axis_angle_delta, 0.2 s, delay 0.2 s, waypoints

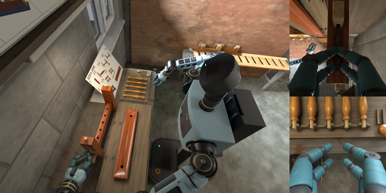R 270 -439 882, 45 0 -89, 0 -100 0, 19, tips 18 -18 131, 19 18 131, -19 17 131, -19 -17 131. L 587 230 992, -1 -89 -45, 100 0 -1, 0, tips 19 3 130, 19 -7 130, -19 -9 130, -19 9 130. Base. Camera 313 374 1742, 3 -60 -80, -99 -12 5

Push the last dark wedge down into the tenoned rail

right position: 0.0 -0.1 0.0; thumb: 0.0 0.0 0.0; index: 0.0 0.0 0.0; middle: 0.0 0.1 0.0; ring: 0.0 -0.1 0.0
left position: 0.0 -0.9 -0.8; rotation: 0.99 -0.06 -0.14 3.6; thumb: 0.0 -1.9 -1.1; index: 0.0 2.9 -1.9; middle: 0.0 2.8 -1.8; ring: 0.0 -2.8 -1.8
base: 0.0 -0.1 0.0
